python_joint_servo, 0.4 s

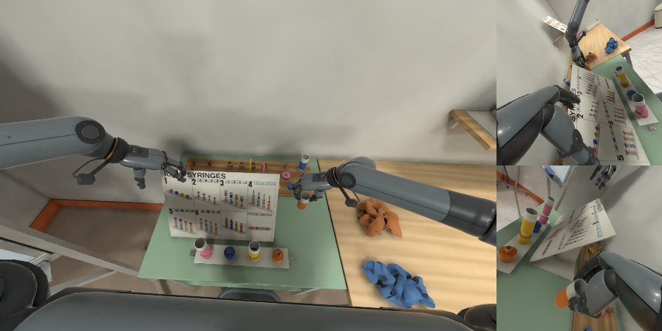R joints 32 73 -60 116 88 -38 -38, 467 -191 169, 1 0 -100, 27 96 0, 28, tips 16 24 123, 25 68 125, 6 68 124, -13 42 57. L joints 62 109 -78 132 126 -39 -53, 419 279 315, 0 0 -100, -34 94 0, 96, tips 17 13 122, 29 -106 123, 6 -107 125, -13 -40 66. Torso joints 836. Base. Camera 125 4 784, 62 3 -79, 5 -100 0
right.servo_j([0.561, 1.278, -1.041, 2.019, 1.536, -0.669, -0.657])
right.gripper.move(0.028)
right.move_thumb(0.016, 0.024, 0.123)
right.move_index(0.025, 0.068, 0.125)
right.move_middle(0.006, 0.068, 0.124)
right.move_ring(-0.013, 0.042, 0.057)
left.servo_j([1.075, 1.901, -1.353, 2.296, 2.197, -0.678, -0.934])
left.gripper.move(0.096)
left.move_thumb(0.017, 0.013, 0.122)
left.move_index(0.029, -0.106, 0.123)
left.move_middle(0.006, -0.107, 0.125)
left.move_ring(-0.013, -0.040, 0.066)
torso.move(0.836)
base.move(0.000, 0.000, 0.000)

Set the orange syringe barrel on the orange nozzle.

right.servo_j([0.574, 1.272, -1.039, 2.110, 1.725, -0.901, -1.106])
right.gripper.move(0.013)
right.move_thumb(0.019, 0.044, 0.118)
right.move_index(0.024, 0.058, 0.122)
right.move_middle(0.006, 0.059, 0.121)
right.move_ring(-0.013, 0.042, 0.058)
left.move_index(0.029, -0.106, 0.124)
base.move(0.000, 0.000, -0.001)
